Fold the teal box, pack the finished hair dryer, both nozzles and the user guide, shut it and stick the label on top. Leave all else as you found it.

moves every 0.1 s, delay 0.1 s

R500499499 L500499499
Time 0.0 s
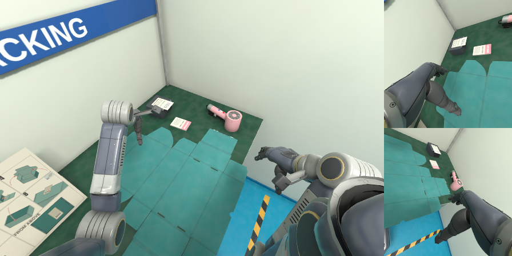C549 R558624314500600500475500597096t515488623i521606624m504606625r487607622l472604602e543636255 L445630363500600500525500403096t515512623i521394624m504394625r487393622l472396602e442622273 E486548

E509501
E530505
E551508
E557509
E542506
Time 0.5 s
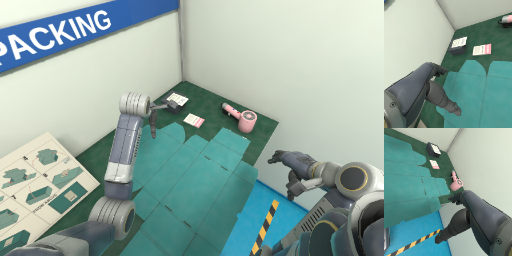C550 R571623303500600500492500600096t515488623i521606624m504606625r487607622l472604602e547635247 L468630370500600500508500400096t515512623i521394624m504394625r487393622l472396602e450622282 E495550

hold
hold
hold
hold
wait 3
B499496504
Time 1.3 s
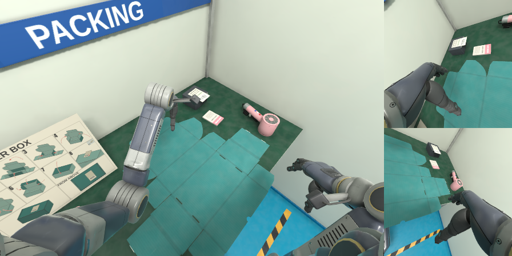C551 R576623297500600500500500600096t515488623i521606624m504606625r487607622l472604602e548635244 L479630372500600500500500400096t515512623i521394624m504394625r487393622l472396602e454621286 E500550

B496490511
B493481519
B490473527
B487466535
R503501498 B485460541
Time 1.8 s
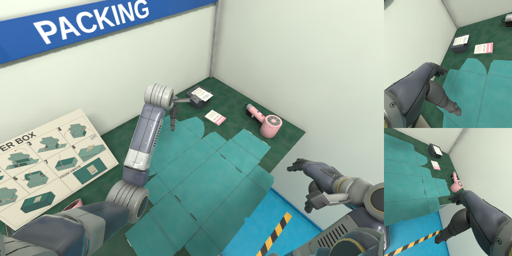C551 R576623297500600500500500600096t515488623i521606624m504606625r487607622l472604602e549635243 L479630372500600500500500400096t515512623i521394624m504394625r487393622l472396602e455621286 E500550

B483453547
B482448553
B481443558
B480440561
B479437564
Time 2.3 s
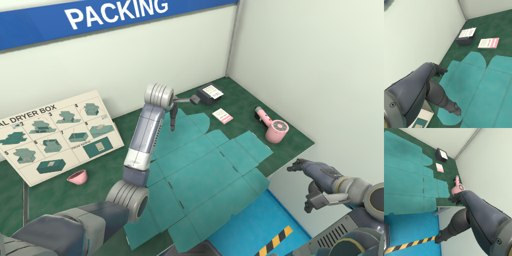C551 R576623297500600500500500600096t515488623i521606624m504606625r487607622l472604602e551635244 L479630372500600500500500400096t515512623i521394624m504394625r487393622l472396602e457621284 E500550

B478436566
B478435566
B478435565
B479437564
B480440561
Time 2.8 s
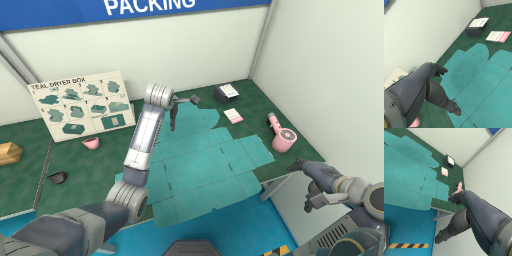C551 R576623297500600500500500600096t515488623i521606624m504606625r487607622l472604602e548635244 L478630373500600500500500400096t515512623i521394624m504394625r487393622l472396602e454621287 E500550

B481444558
B482448553
L498500499 B483453548
B485459542
B488466535
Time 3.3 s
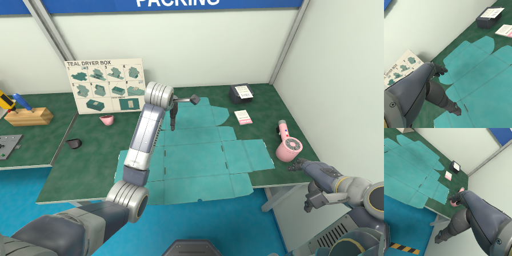C551 R576623297500600500500500600096t515488623i521606624m504606625r487607622l472604602e547635244 L478630373500600500500500400096t515512623i521394624m504394625r487393622l472396602e453621286 E500550

B490474527
B493481519
B496489511
hold
hold
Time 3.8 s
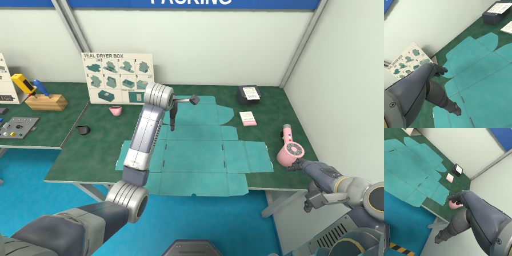C551 R575623297500600500500500600096t515488623i521606624m504606625r487607622l472604602e547635244 L478630373500600500500500400096t515512623i521394624m504394625r487393622l472396602e453621286 E500550

B500500500
Lt509495502i500496498m500499500
Lt540471500i501488494m500489498r500496499l500499499
Lt559440485i504472483m500473493r498485494l497496497
Lt548416465i505464474m500465486r497476489l493488491
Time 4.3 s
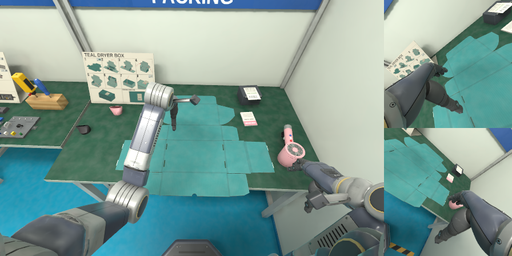C551 R576623297500600500500500600096t515488623i521606624m504606625r487607622l472604602e548635244 L478630372500600500500500400094t540498625i521390622m504387625r487391621l472396602e454621286 E500550

Lt507412452i505471476m500470483r496474484l489482485
Lt483438463i503486486r497482487l491484485
Lt484471481m500491492r498490492l494490488
Lt491492495i498504504m500499499l498497496
Lt496508507i492527520m500523514r500513509l499500500
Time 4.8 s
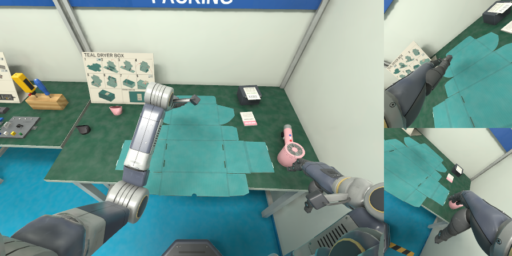C551 R576623297500600500500500600096t515488623i521606624m504606625r487607622l472604602e548635243 L478630372500600500500500400029t561399575i526361602m504351606r483360603l461379587e454621286 E500550

Lt490522513i490559527m500577514r503557518l503529516
Lt481536511i494579518m502599477r506592491l512568507
Lt470544500i498563504m502576457r506580457l516578478
Lt473536495m502531459r503544451l511552460
Lt481523493i500512497r501510471l507517465
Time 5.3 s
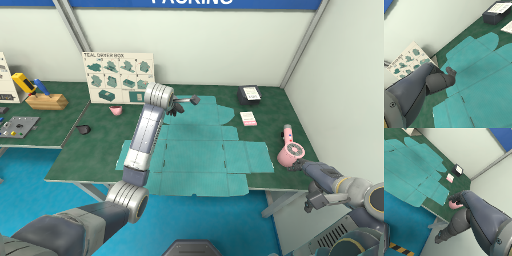C551 R576623297500600500500500600096t515488623i521606624m504606625r487607622l472604602e548635243 L478630372500600500500500400000t536439586i517445627m506454587r489457587l472456585e454621286 E500550

Lt492509496m501502493
Lt496502497m501501495r501500494l501500494
Rt509505502i500504498m500501500 Lt499501498
Rt540529500i501512494m500511498r500505499l500501499
Rt559560485i504528483m500526493r498515494l497504497 Lt499501499
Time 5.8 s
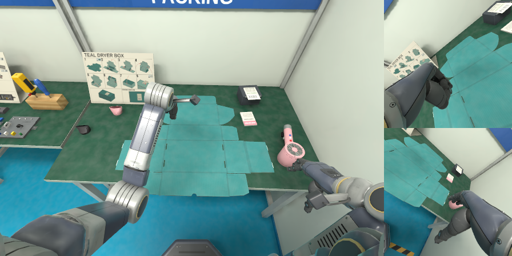C551 R576623297500600500500500600096t528495625i521607624m504609625r487608621l472604602e548635243 L478630372500600500500500400000t522456581i517451625m507457574r491460567l477462560e454621286 E500550

Rt549584465i505536474m500535486r497524488l493512491
Rt507588452i505529476m501530483r496526484l489518485 Lt499500500
Rt482562464i503514486m501518487l491516485
Rt483529482m500511491l494510488
Rt490507497i498496504m500503498l498503496
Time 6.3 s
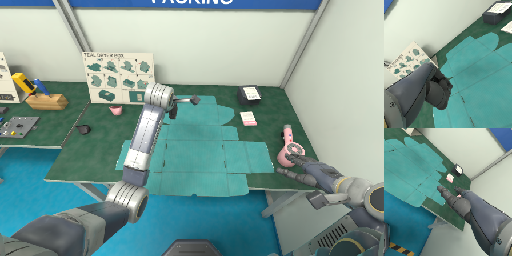C551 R576623297500600500500500600031t564598577i527641600m505648607r483637605l462621589e548635243 L478630372500600500500500400000t521456581i517452625m507457574r491460567l478462560e454621286 E500550

Rt496492507i492473520m499475515r500486509l499500500
Rt491478512i490441527m499421515r502443516l503471516
Rt481464510i494421518m501399478r506409488l511432507
Rt469456499i498437504m503425455r506421456l516422478
Rt473465493m502469459r506459451l512448460
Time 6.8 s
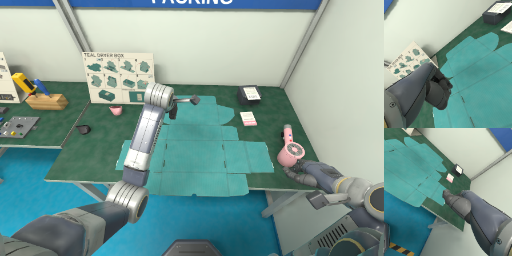C551 R576623297500600500500500600000t546575588i517572629m505558607r486561611l469572603e548635243 L478630372500600500500500400000t521456581i517452625m507457574r491460567l478462560e454621286 E500550

Rt483478494i500490498r502491472l508483465
Rt493492497m500498493
Rt498498499m500499495r500500494l501500494
Rt498498499i500498499 L500499500
Ri500497499 L501498502501501500500
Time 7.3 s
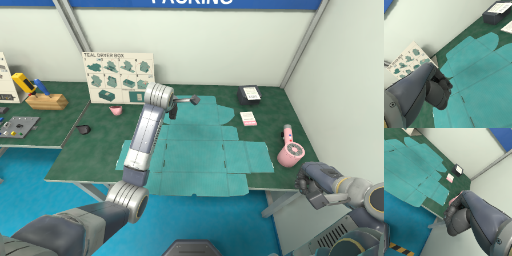C551 R576623297500600500500500600000t524547581i517552626m506543575r490540568l478538561e548635243 L478630372500600500500500400000t521456581i517452625m507457574r491460567l478462560e454621286 E500550

Rt497498499i500497499 L503496506502503499500e494497506
Ri500497499 L505494511503504498500e488494510
Ri500498500 L506493514503505498500e485492513
L505493516504506499500e482490515
L502495518504506499500e478488515
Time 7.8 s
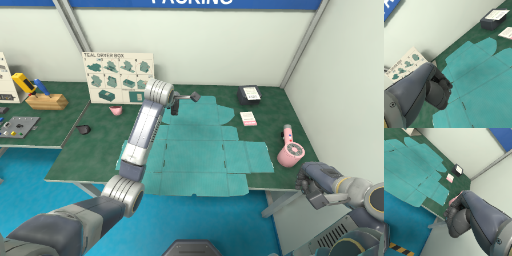C551 R576623297500600500500500600000t521544580i517548625m506543574r490540566l478538560e548635244 L481627378502600504493504400000t521456581i517452625m507457574r491460567l478462560e448618292 E500550

L498498519503506499500e473485515
L492502519502505499500e469484515
L484506518501503499500e466483513
L475510517500502500500e464482510
L467514515499500500500e464480507
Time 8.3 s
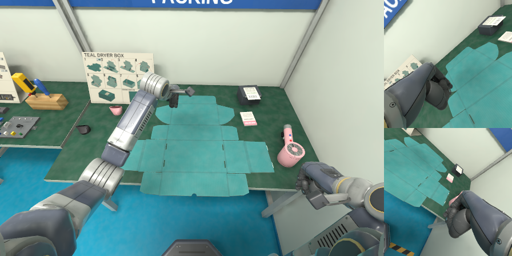C551 R576623297500600500500500600000t521544580i517546624m506543574r490540566l478538560e548635243 L475629390503600507484508402000t521456581i517452625m507457574r491460567l478462560e430609299 E500550

L460517513498497500500e464480504
L454518510497496501500e465480501
L452518507497495501500e468482499
L453516504498494501500e472484497
L456513502498494501500e477486496
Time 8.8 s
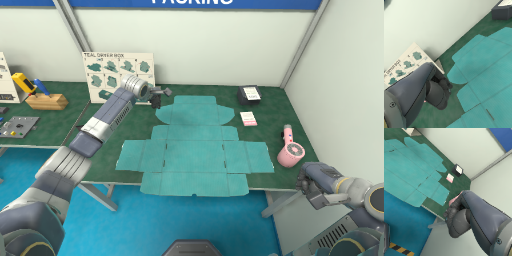C551 R576623297500600500500500600000t521544580i517546624m506543574r490540566l478538560e548635243 L451639396501600502492502400000t521456581i517452625m507457574r491460567l478462560e412598299 E500550

L463510500498495500500e482488496
L473507498499496500500e488492498
L485503498e493495499
L495501499500499501500
hold
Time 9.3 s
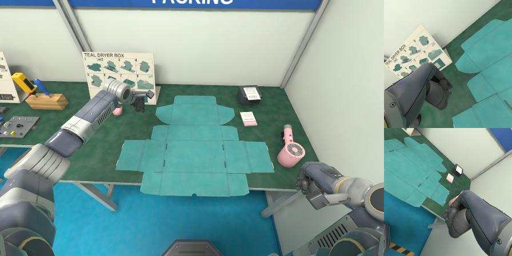C551 R576623297500600500500500600000t521544580i517546624m506543574r490540566l478538560e548635243 L438643396500600500498500400000t521456581i517452625m507457574r491460567l478462560e406595297 E500550

hold
hold
hold
hold
L501498498
hold
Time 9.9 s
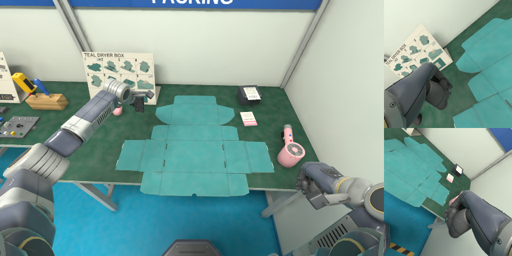C551 R576623297500600500500500600000t521544580i517546624m506543574r490540566l478538560e548635243 L438643396500600500499500400000t521456581i517452625m507457574r491460567l478462560e406595297 E500550

L501499498
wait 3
R500500500 L500499499
R500499504501499501500
R499499511502498502500
R498498520504498503500
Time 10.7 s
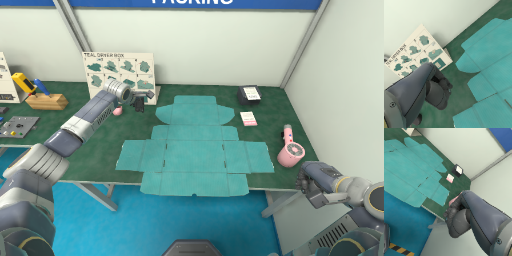C551 R576623300499600501498499600000t521544580i517546624m506543574r490540566l478538560e549635245 L438643395500600500499500400000t521456581i517452625m507457574r491460567l478462560e406595297 E500550

R496497528505497504500
R494496536506495505500
R491495542506494506500e514498517
R486493548506494506500e518497518
R482493552506494506500e519495521
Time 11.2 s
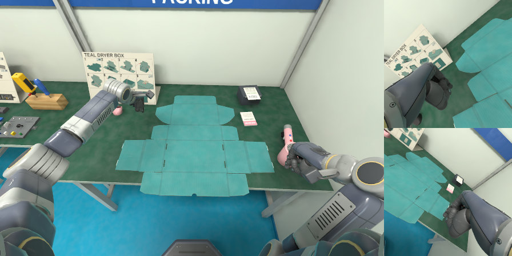C551 R571621321488599510490489599000t521544580i517546624m506543574r490540566l478538560e555634254 L438643395500600500499500400000t521456581i517452625m507457574r491460567l478462560e406595297 E500550

R477492555505493507500e519494525
R473493556503493507500e521491527
R470495555502494505500e523489527
R468499553501494504500e524487527
R468503550499496503500e524484527
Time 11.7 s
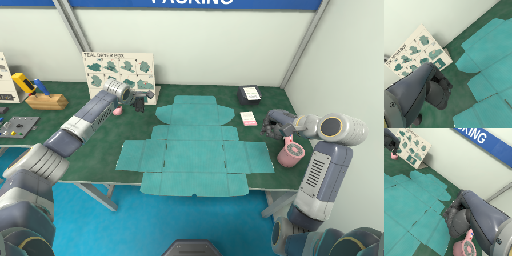C551 R555618352477597511478484596000t521544580i517546624m506543574r490540566l478538560e568629269 L438643395500600500499500400000t521456581i517452625m507457574r491460567l478462560e406595297 E500550

R470508546497498501500e525481527
R475514542496499499500e525479526
R482519538496501498500e524477524
R491522534496504496500e523475522
R501525530496506495500e521474520
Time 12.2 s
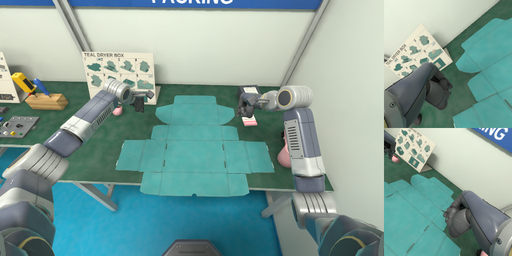C551 R543625373478598503477492597000t521544580i517546624m506543574r490540566l478538560e581616283 L438643395500600500499500400000t521456581i517452625m507457574r491460567l478462560e405595296 E500550

R510526527497507494500e519474518
R519524525497508493500e518473516
R525521522498509493500e516474514
R529517518500509493500e513477511
R529514515500508493500e510480509
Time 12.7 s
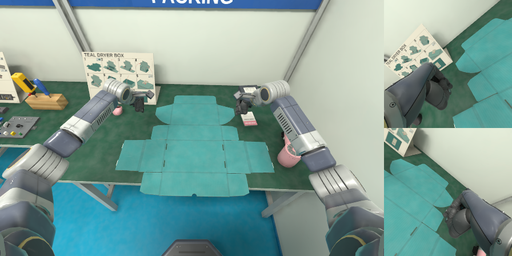C551 R554640388492600499492500600000t521544580i517546624m506543574r490540566l478538560e590602291 L438643395500600500499500400000t521456581i517452625m507457574r491460567l478462560e405595296 E500550

R527509512500507494500e508482508
R523506509501505496500e506487506
R517503506501504497500e503491504
R510501502e501495503
R504499500500501499500
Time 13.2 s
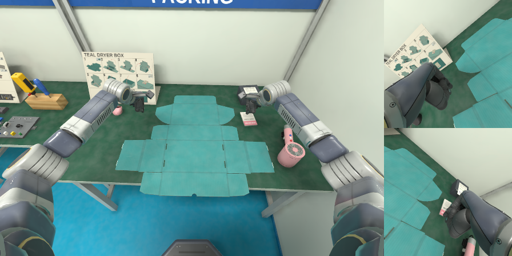C551 R565643393499600500501500600000t521544580i517546624m506543574r490540566l478538560e594596293 L438643395500600500499500400000t521456581i517452625m507457574r491460567l478462560e405595296 E500550

hold
hold
hold
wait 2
R499499497
hold
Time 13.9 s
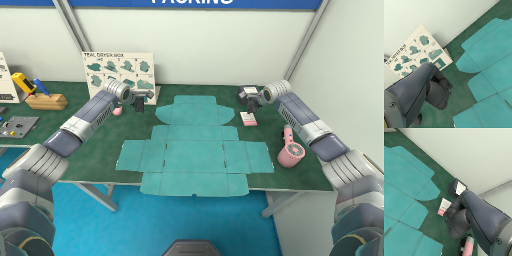C551 R565643393500600500501500600000t521544580i517546624m506543574r490540566l478538560e594596293 L438643395500600500499500400000t521456581i517452625m507457574r491460567l478462560e405595296 E500550

hold
hold
L500499499500500499500
R500499499501500500500 L499500499
L499500498
hold
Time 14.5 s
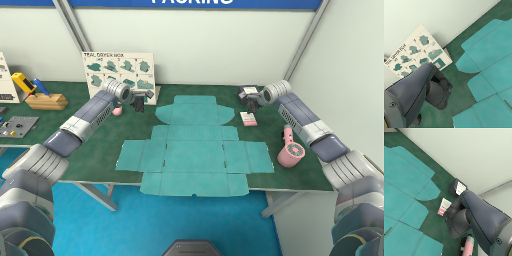C551 R565643393500600500502500600000t521544580i517546624m506543574r490540566l478538560e594596293 L438643395501600500499500400000t521456581i517452625m507457574r491460567l478462560e405595296 E500550

hold
R500499499
hold
R500503499e499502502 L500503499e502503502
R500510499e499509502 L500510499e502510502
R500517499e498517502 L500518499e502517502
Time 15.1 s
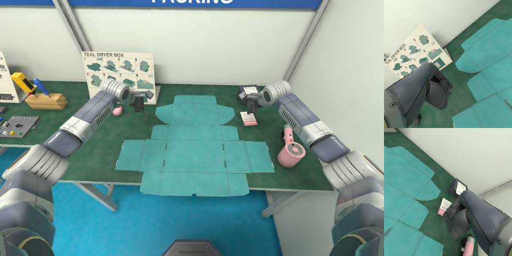C551 R565643393500600500502500600000t521544580i517546624m506543574r490540566l478538560e594596293 L438643395500600500499500400000t521456581i517452625m507457574r491460567l478462560e405595296 E500550

R500523499e497521502 L500523499e503521502
R500524499e497521501 L500524499e503521502
R500521499e498520502 L500520499e502519502
R500519498e498520502 L500519498e502519502
R500517498e499518502 L500517498e502518502
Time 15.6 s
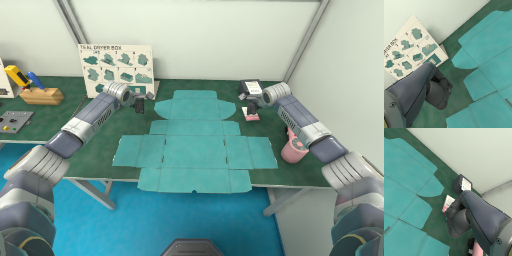C551 R565645393500600500501500600000t521544580i517546624m506543574r490540566l478538560e594596293 L438645395500600500499500400000t521456581i517452625m507457574r491460567l478462560e406595296 E500550

R500517499e499517502 L500517499e502518502
R500518499e499518502 L500517499e502518502
R500518499e498519502 L500518499e502518502
R500517499e499518502 L500517499e502518502
R500513499e500516503 L500514499e501517503
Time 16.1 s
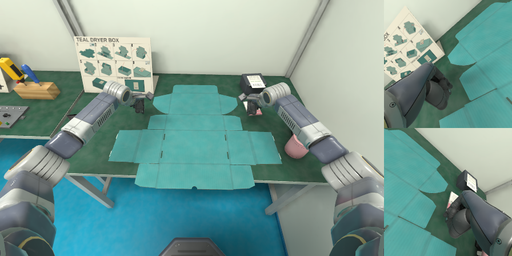C551 R565645393500600500502500600000t521544580i517546624m506543574r490540566l478538560e594597293 L438645395500600500499500400000t521456581i517452625m507457574r491460567l478462560e406596296 E500550

R500506499e500511503 L500506499e500511503
hold
hold
hold
hold
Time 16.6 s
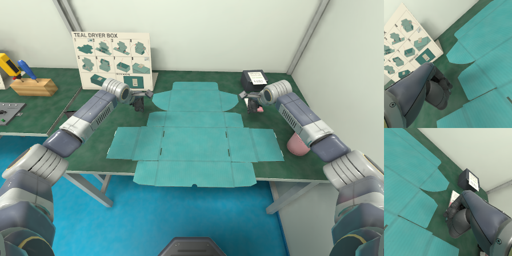C551 R565643393500600500502500600000t521544580i517546624m506543574r490540566l478538560e594596293 L438643395500600500499500400000t521456581i517452625m507457574r491460567l478462560e405595296 E500550

R499523499 L500524499
R498543498500499499500 L500543498
R499537498 L500537498499500501500
R500518499500500500500 L499518499500500501500
R500506498 L500506498
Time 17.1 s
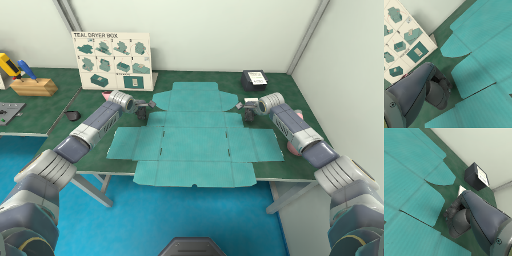C551 R565656394500600500501500600000t521544580i518546624m506543574r490540566l478538560e591601292 L438656395500600500498500400000t521456581i517452624m507457574r491460567l478462560e409600296 E500550

hold
Ri500502501
Ri500502501
R499504498 L501504498
R493503498i499503501 L507504498
R488502498 L512502498
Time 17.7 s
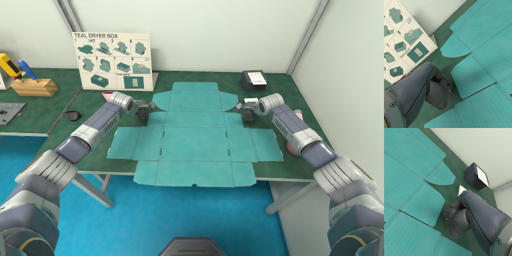C551 R565656394500600501501499600000t521544580i518547624m506543574r490540566l478538560e590601293 L438656396500600501499501400000t521456581i517452625m507457574r491460567l478462560e409600296 E500550

R489497499499500502500i499503501 L511497498499500497500
R494490499500500505500e503496501 L505490498499500494500e496496500
R497483499500500508500 L502483498500500492500
R494478498500499510500 L505478498500500491500i500501500
R489474498501499512500 L511475498500500488500
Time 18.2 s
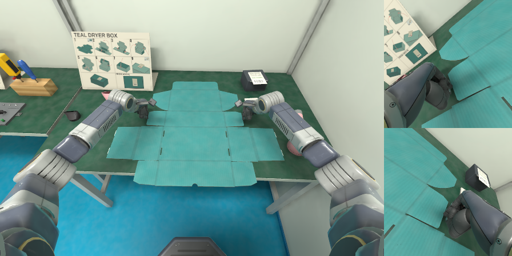C551 R561650393490600500501500600000t521544580i517551625m506543574r490540566l478538560e592600292 L441651395510600499499499400000t521456581i517451625m507457574r491460567l478462560e407599295 E500550

R483473499501500515500 L517473499500501485500
R476475499500500516500i500498499 L524474498500501484500
R470479499500499515500i500498499 L531479498499501485500i500502499
R463486499499499510500i500498499 L536486498499501490500
R460493499i500501500e491497510 L540492497i500502499e510497509
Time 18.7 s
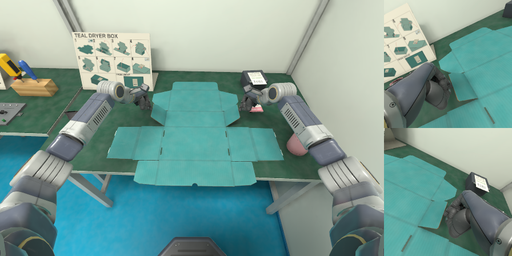C551 R552637394468595502502498600000t521544580i517549625m506543574r490540566l478538560e591600293 L451637396533594500499501400000t521456581i517452624m507457574r491460567l478462560e408599296 E500550

R461501498e489497511 L539500496i500502499e511497510
R464507497e487501509 L536507496i500501500
R466514497i500498500e485503508 L534513496
R469520497i499503501 L532514498i500501500
R474522499i500497499 L526520498i500499500
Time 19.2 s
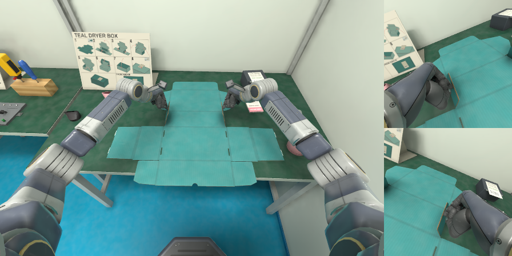C551 R532639394466594500501500600000t521544580i517549625m506543574r490540566l478538560e585600297 L471639395534594499498500400000t521456581i517453624m507457574r491460567l478462560e415599300 E500550

R479527498i500497499 L520526498i500499500
R484529498i500499500 L514530498
R489528499i500499500 L510528499
R495517499i500501500 L506518499
R499503499 L501502499
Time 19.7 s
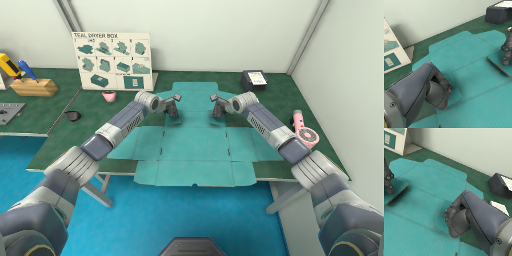C551 R523653394466594500501500600000t521544580i518545624m506543574r490540566l478538560e578605297 L480653394534594499498499400000t521456580i518455624m507457574r491460567l478462560e422603300 E500550

R502478499e506492504 L498478499e494491504
R505457498i499502501e512485506 L495458498e488485506
R512450495i499503501e516484503 L488450495i499497501e484484504
R519452490e519486499 L481452491i499498501
R524462481500499498500i500499500 L475462482500500502500
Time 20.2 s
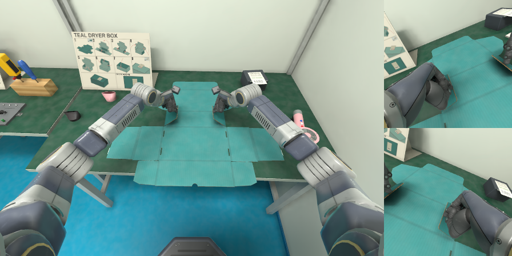C551 R528634392466594501502500600000t521544580i517547624m506543574r490540566l478538560e585599298 L475634393534594500499500400000t521456580i517454624m507457574r491460567l478462560e414597300 E500550

R527475471500499496500i500502501 L472475471500500504500i500498501
R528489461500500495500i500502501 L470489462499500505500
R527499455499500494500 L471499457499501507500
R526504454499500493500e521511467 L472504455500501507500e476511468
R526506454499500492500e519510465 L472507454500500507500
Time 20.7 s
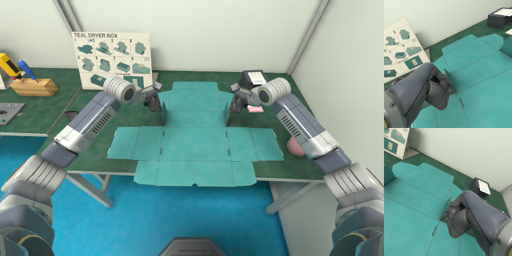C551 R542627374475597501501499600000t521544580i517548625m506543574r490540566l478538560e599603282 L460628375525597500498500400000t521456580i518453624m507457574r491460567l478462560e400602286 E500550

R524509453499499493500e515512461 L474510453499500507500
R522513453499499493500e511514458 L476512453499500507500
R521517453499500493500e506516456 L478516454499500507500
R519519453499500493500e502516453 L480519454499501507500
R516521453499500493500e498515450 L482522454499501507500
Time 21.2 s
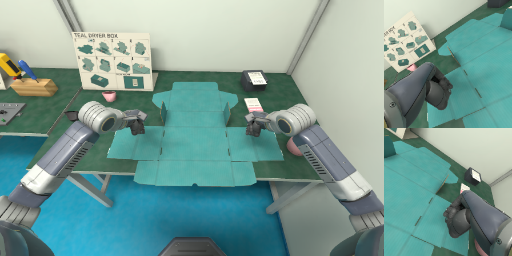C551 R556634349488599501502499600000t521544580i517548625m506543574r490540566l478538560e604611258 L446634350512599500499500400000t521456580i518453624m507457574r491460567l478462560e393610262 E500550

R515523454499499493500e494512448 L483523454500500507500
R514526457499499493500e493508447 L485526457500500507500
R512529462500500494500e496500451 L487529463499500506500
R507535476e507489469 L492535476
R503538490499500499500e515483490 L497538490e499497482
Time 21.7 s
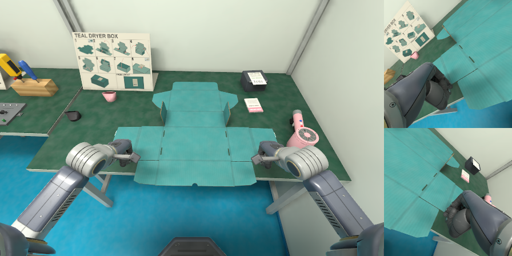C551 R564649327500600501501499600000t521544580i517548625m506543574r490540566l478538560e603613232 L437649329501600500499500400000t521456580i518453624m507457574r491460567l478462560e395615236 E500550

R501526497e512488500 L499526497500501501500e496494495
hold
Ri499501500 L499504498499500500500
Li499498501
hold
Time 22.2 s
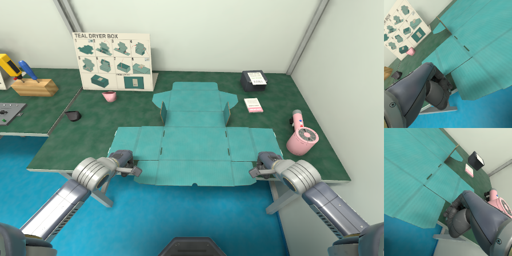C551 R564656326500600501501499600000t521544580i517547624m506543574r490540566l478538560e606609232 L437657327500600501498501400000t521456580i518453624m507457574r491460567l478462560e394614235 E500550

Ri500499500 L500504499i499498501
R497504499i500500501e502499504 L502504499
R494504500i500499500e504498507 L506503499i499497501
R491503500i500502501e504498509 L509503500
R492501500i499503501e504497509 L509501500
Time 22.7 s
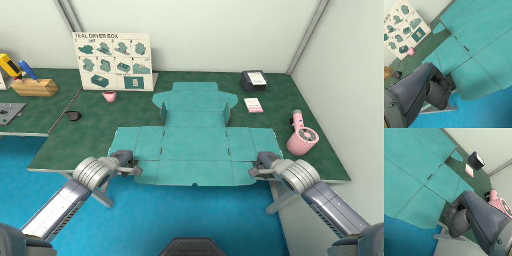C551 R562656326500600501501499600000t521544580i518546624m506543574r490540566l478538560e607608235 L439656328500600501499501400000t521456580i517454624m507457574r491460567l478462560e395615236 E500550

R494496500499499502500 L507496500499500497500i499496501
R496489501500499505500i499504501 L504490500499500495500
R497483501501500508500 L503483500500500493500
R494479499500500510500 L506479499500500490500i499497501
R489475498500500513500i499503501 L511476498500500487500
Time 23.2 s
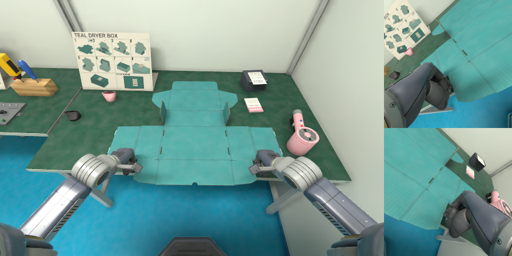C551 R561650326491600500501500600000t521544580i517548625m506543574r490540566l478538560e610605234 L441650327510600499499499400000t521456580i517452625m507457574r491460567l478462560e394614236 E500550

R483473499501500515500 L517473498500500485500
R476474500501499516500 L524475499500501484500i500499500
R469479500500499516500i500501500 L531479499500501484500
R463485500499499510500 L537485499499501489500
R460492499 L540492498i500501500
